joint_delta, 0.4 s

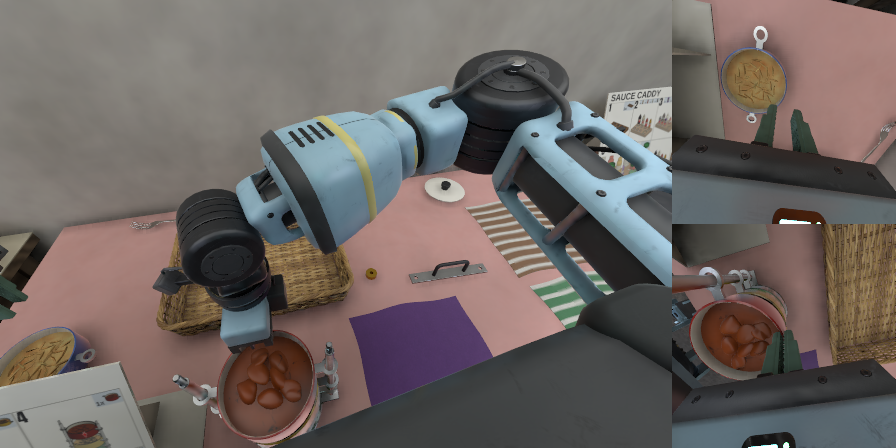R joints 122 9 -102 110 98 -77 15, 350 27 971, -2 -1 -100, 100 -10 -2, 3. L joints 120 58 -109 80 -84 80 -78, 542 439 947, 0 1 -100, 99 -16 0, 21. Torso joints 451. Base. Head -18 46. Camera 164 -25 1367, 66 -22 -72, -31 -95 0

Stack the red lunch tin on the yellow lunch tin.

R487500492498490506499497 L499500500499500499500500 B500500500
